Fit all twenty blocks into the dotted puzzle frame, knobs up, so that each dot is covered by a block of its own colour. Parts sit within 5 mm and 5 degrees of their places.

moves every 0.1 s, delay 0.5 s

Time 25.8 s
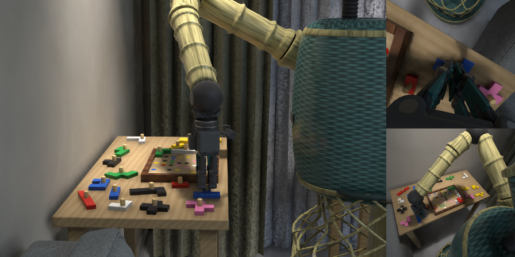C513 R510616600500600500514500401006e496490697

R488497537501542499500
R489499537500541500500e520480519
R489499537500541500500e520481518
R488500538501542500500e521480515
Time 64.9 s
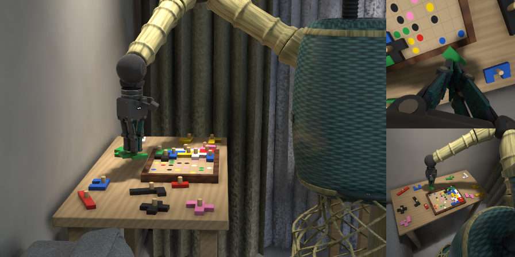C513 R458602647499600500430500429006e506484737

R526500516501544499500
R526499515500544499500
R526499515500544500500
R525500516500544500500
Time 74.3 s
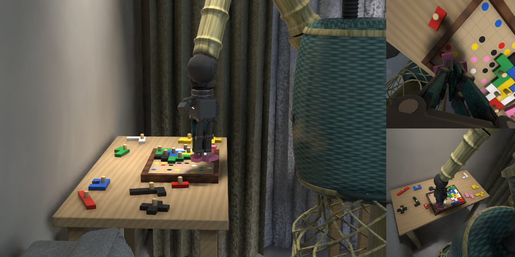C513 R508602642500600499469501595005e543441692

R501502510501510500500
R500501503500504500500
hold
hold
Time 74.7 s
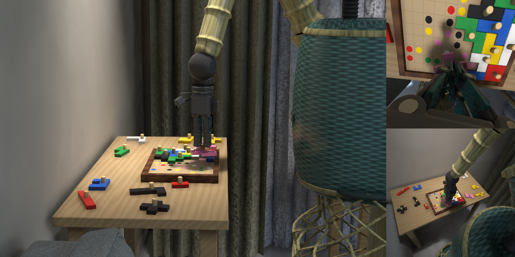C513 R509603661500600499530501596005e550437693

R500503500500502500500
R500506501501504500500
R500508501
R500508500500501500500
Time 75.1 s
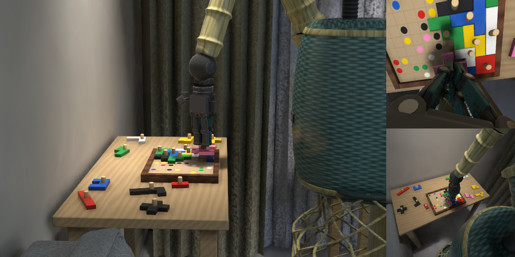C513 R509604667500600500549500587005e551436692

R500507500
R500507500
R500507499
R500506500
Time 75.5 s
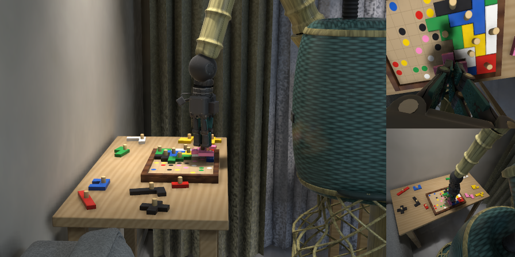C513 R509605667500600500551500586005e550437690

R500505501
R501504501500499500500
R501503500
hold
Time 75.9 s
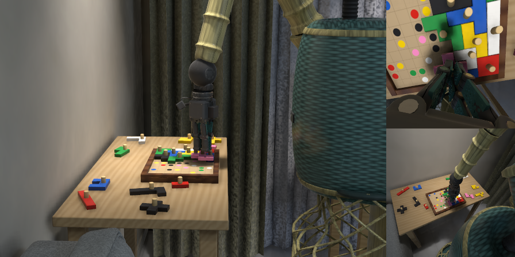C513 R509609668500600500552500585005e547439688

hold
R500501500500500500510
R500501500500500500507
hold
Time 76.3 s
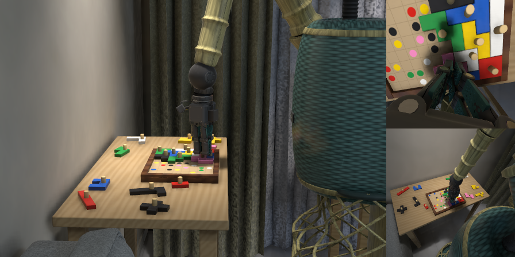C513 R509611668500600500552500586005e544440687

hold
R500497500
R500492500
R501488502
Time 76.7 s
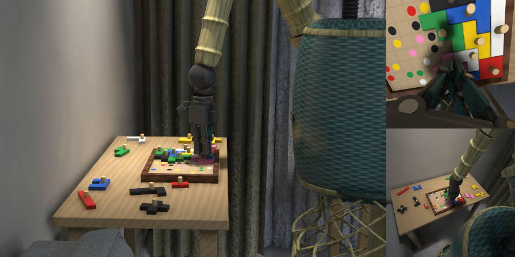C513 R509611668500600500551500586007e544441687

R501488505
R502492516500500500515
R504497532
R506499546
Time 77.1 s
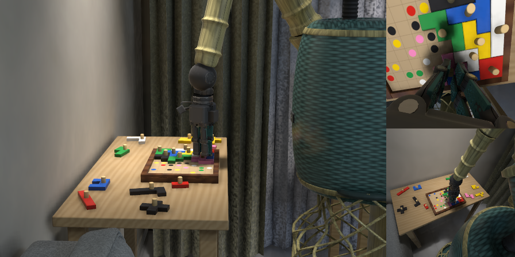C513 R509611668500600500551500586013e544440687

R507500555
R508500559e507498543
R508500561501499500500e510499545
R509500561
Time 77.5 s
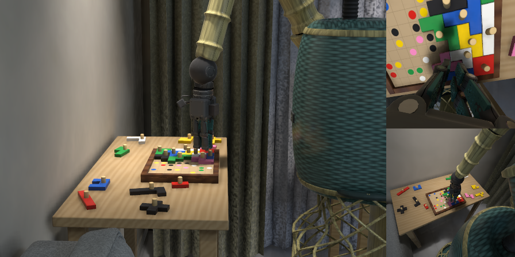C513 R510607671500600500551500586015e549438692

R509500561
R508500561
R508501561
R507503557
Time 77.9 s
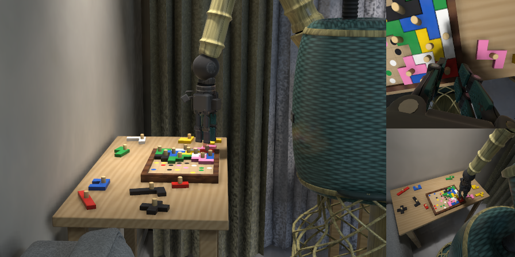C513 R513606694500600499551501586028e552436709

R507506551e510506531
R505507538
R502505522
R501503509
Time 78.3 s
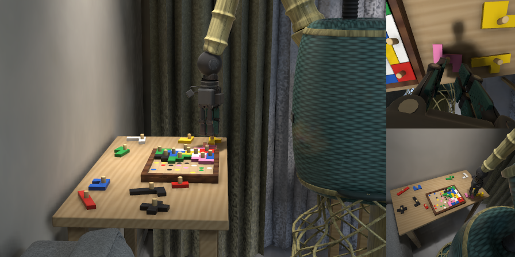C513 R517607720500600499550501586028e558437730

hold
hold
hold
R499506501
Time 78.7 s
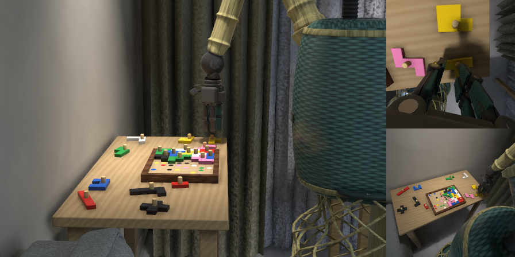C513 R520609742500600499550501586028e564440746

R499511502500499500495
R499514502
R500513501500500500493
R500508500
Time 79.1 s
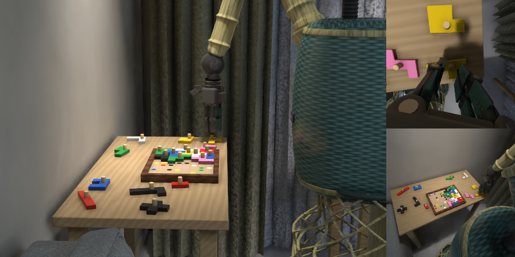C513 R520610744500600500551500586028e563440746

R499504499500500500480
R500502499
hold
R500500500
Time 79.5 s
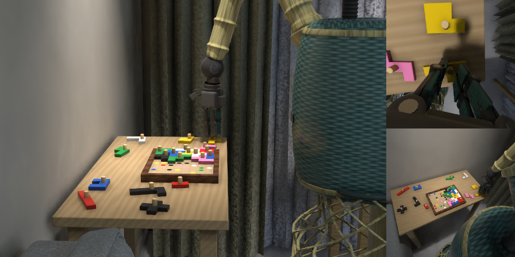C513 R520614745500600500550500587023e558443746

hold
R498495497
R495488491
R488476477
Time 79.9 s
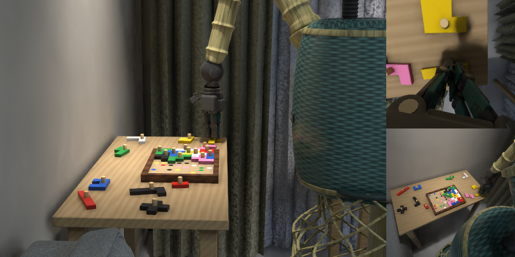C513 R519617745500600500550500587006e555444746

R480468464
R473471453e508487476
R470481447e495494475
R468491445e483500472
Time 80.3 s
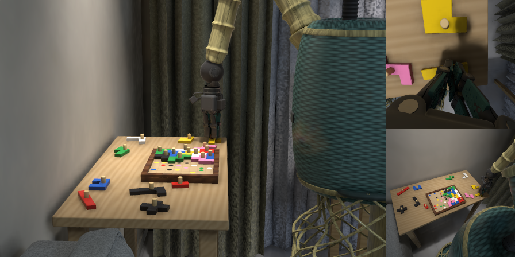C513 R519616745500600500550500587006e555444746

R468497444e477503472
R469500444499499501500e474506471
R468500444
R469500445
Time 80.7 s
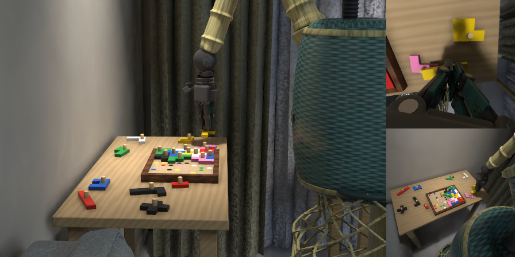C513 R511604730500600501550499587006e560438736

R469500445
R469501445
R469501445
R472502451499499500500e480513477
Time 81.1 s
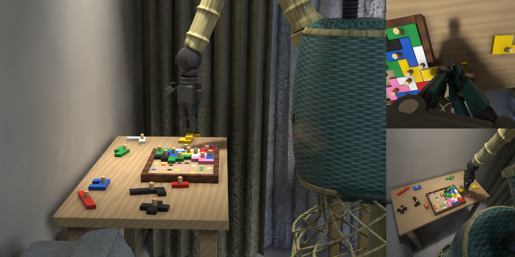C513 R497602707500600501549499587006e551438721

R477504459
R485504473
R492502486
R497501495499500501500
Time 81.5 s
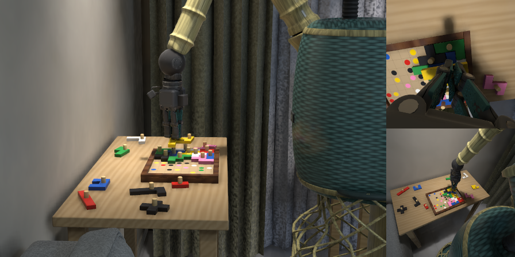C513 R484602683500600501549499587006e541442705

hold
hold
hold
R501504499
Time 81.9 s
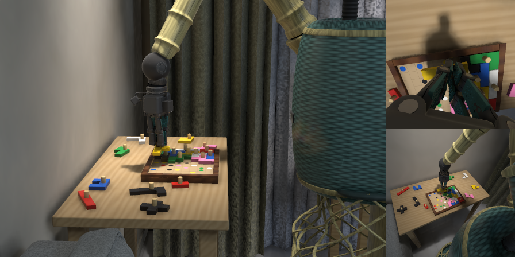C513 R473604665501600501548499587006e534447695

R500508498500501500500
R500510498
R500511499500501500500
R501510500
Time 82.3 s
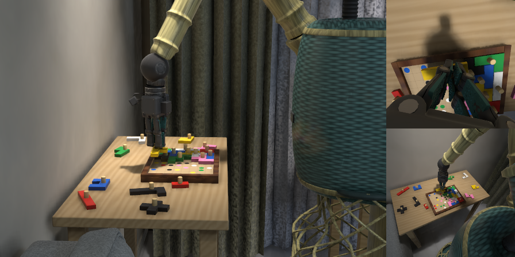C513 R473604664500600500548500587006e533447695

R500508500
R500507500
R500506500
R500504500
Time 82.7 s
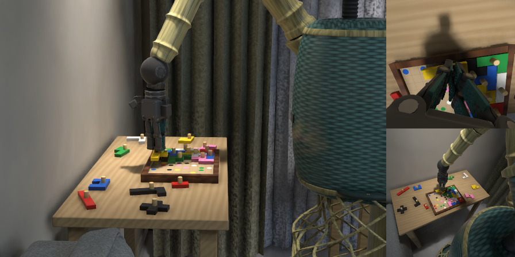C513 R473607663500600500549500587005e531449693

R500504500
R500503501500501500500
R500503501
hold
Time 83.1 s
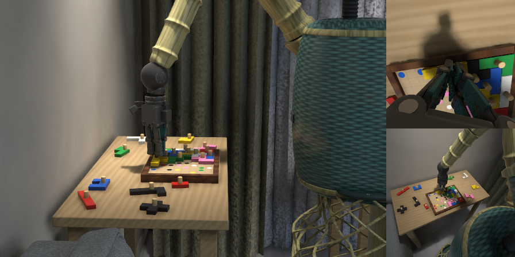C513 R473611663500600500550500587005e529451692

hold
R500500500
hold
hold
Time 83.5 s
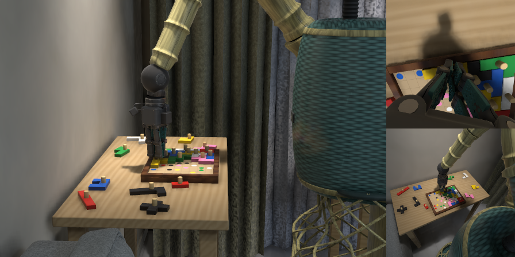C513 R473612663500600500550500587005e528452691

hold
R500500500500500500510
R500500500500500500507
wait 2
R500498500
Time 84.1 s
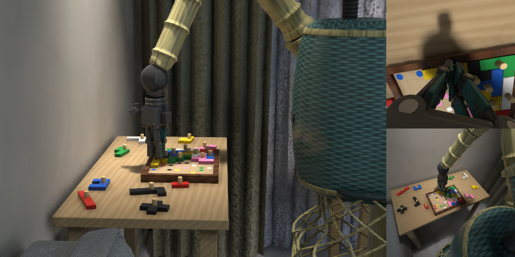C513 R473612664500600500550500586005e528452691

R501495500
R501490498
R501486495500499500500
R501487486500496500515
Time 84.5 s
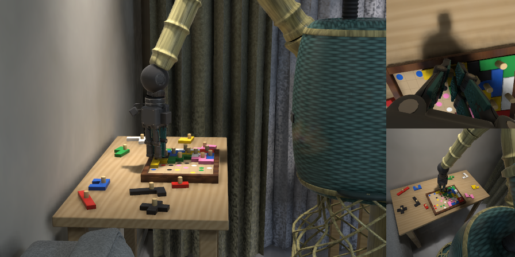C513 R473612664500600500550500586013e528452691

R501493471500493500500
R502498456500490500500
R503500446500487500500
R503500441500485500500e494508473
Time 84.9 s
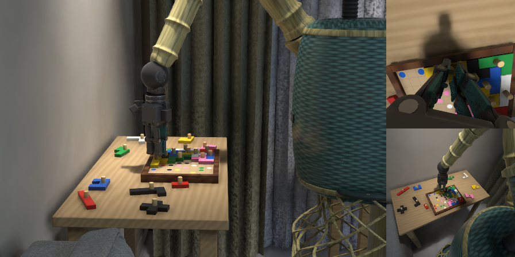C513 R473609663500600500550500586013e529450692

R503500440500485500500e494510474
R503500439499486500500
R503500439499486500500
R504499438499485500500e490514478
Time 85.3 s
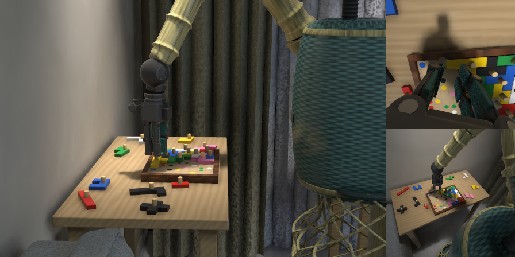C513 R473606648500600500539500592028e531449686

R504500439499485500500e484518486
R502500440499485500500e479522491
R503501440499485500500e478526490
R503503441499486500500e477528488
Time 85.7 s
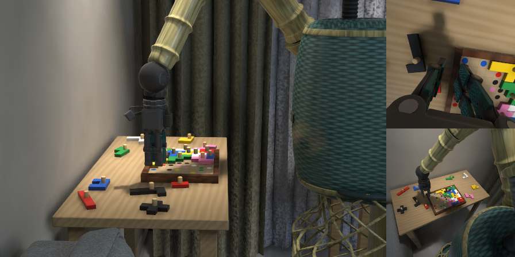C513 R475606622500600501518499598028e529454673

R502506449499488500500e478529488
R502508460499491501500e479528493
R502507476499494501500e483522499
R500503489e490512501
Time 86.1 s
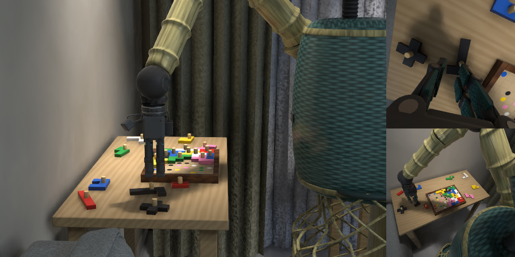C513 R476606594500600501494499600028e523461665

R500501497
R501501500500500500500
hold
hold
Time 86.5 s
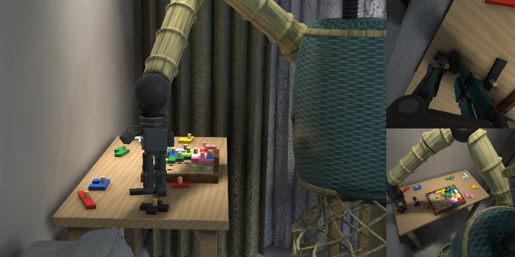C513 R477609574500600501478499597028e514474660

hold
hold
R500499501
hold
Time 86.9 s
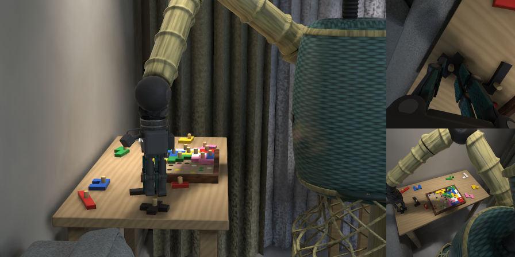C513 R477610572500600500476500597028e511477660

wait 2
R499507500
R499513500500499500495
R500515500e490513502
R500514500500500500492e486516508
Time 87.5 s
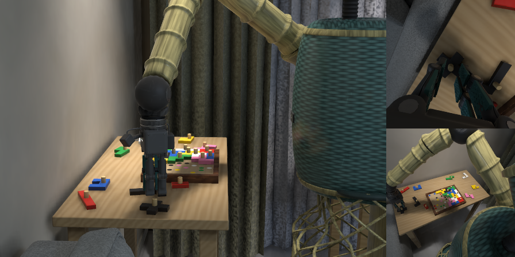C513 R477610573500600500477500597028e511477660

R500510501e490511505
R500505500500500500480
hold
hold
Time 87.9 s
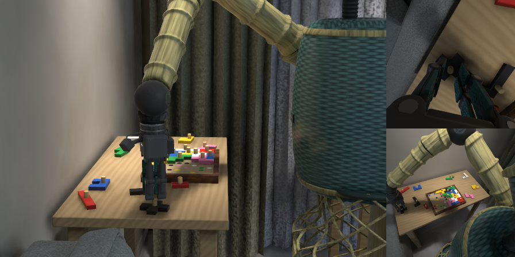C513 R477613573500600500476500597025e511478659

hold
R501500501
R501495504
R502489510
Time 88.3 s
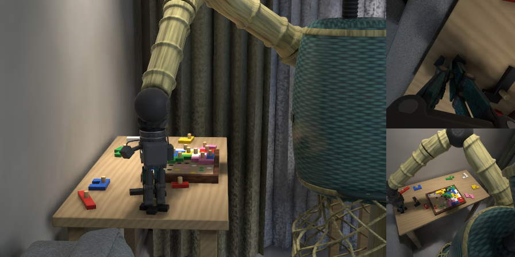C513 R477617573500600500476500597007e506483661

R505476524500499500500
R509467538500498500500e509471541
R511469550500498500500e510470550
R512480558500498499500e511474551
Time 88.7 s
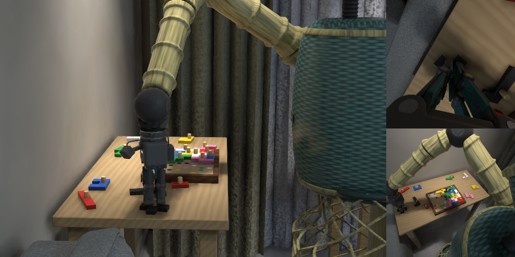C513 R477617573500600500476500597006e507483661

R512490560500498499500e510479550
R513497561501497499500e510483547
R513500561e511486545
R513500561501498499500e512488546
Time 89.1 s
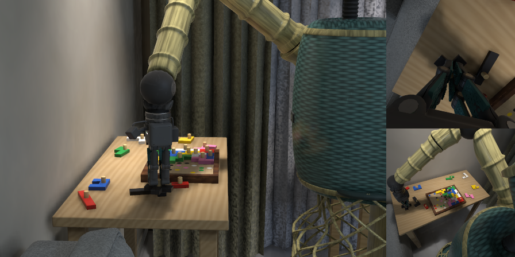C513 R480606585499600500474500597006e510474671

R513500561501497500500e513488546
R513500561501497500500e515490547
R513500560501498499500e517492547
R513501559501498499500e518494547
